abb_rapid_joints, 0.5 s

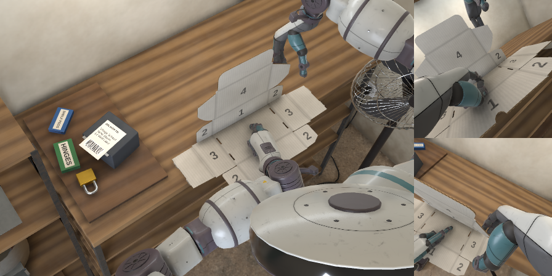R joints 41 78 -26 94 85 -86 19, 540 -587 1041, -51 20 -84, 84 -8 -53, 75, tips 21 10 153, 30 106 155, 6 106 154. L joints 55 -6 -93 93 -15 -82 80, 471 -400 844, 35 -13 -93, -87 33 -37, 0, tips 44 -96 117, 40 -137 149, 7 -50 80. Torso joints 540. Base. Camera 26 310 2158, 37 -40 -84, -68 -74 5
T_ROB_R: MoveAbsJ [41.1,78.0,-25.7,93.8,84.9,-86.4,19.3], vmax, fine, tool0;
T_ROB_R: g_MoveTo 75.2;
T_ROB_R: Set_thumb [21.0,10.5,153.2];
T_ROB_R: Set_index [29.9,106.0,154.8];
T_ROB_R: Set_middle [6.0,106.2,154.4];
T_ROB_L: MoveAbsJ [54.9,-5.7,-93.0,93.1,-15.4,-81.5,79.5], vmax, fine, tool0;
T_ROB_L: g_MoveTo 0.0;
T_ROB_L: Set_thumb [44.1,-95.6,117.4];
T_ROB_L: Set_index [40.4,-137.2,149.1];
T_ROB_L: Set_middle [7.5,-49.7,79.8];
Set_torso [540.2];
Set_base [0.0,0.0,0.0];

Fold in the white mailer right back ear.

T_ROB_R: MoveAbsJ [49.2,68.6,-27.9,77.7,77.1,-89.9,8.7], vmax, fine, tool0;
T_ROB_R: g_MoveTo 74.6;
T_ROB_R: Set_thumb [20.9,10.7,153.2];
T_ROB_R: Set_index [29.9,105.6,154.9];
T_ROB_R: Set_middle [5.9,105.7,154.4];
T_ROB_L: MoveAbsJ [54.9,-5.9,-92.8,92.4,-14.1,-81.6,78.7], vmax, fine, tool0;
T_ROB_L: Set_thumb [44.1,-94.5,118.7];
T_ROB_L: Set_index [38.4,-126.2,153.1];
T_ROB_L: Set_middle [7.4,-49.8,79.8];
Set_base [-0.1,0.1,0.0];
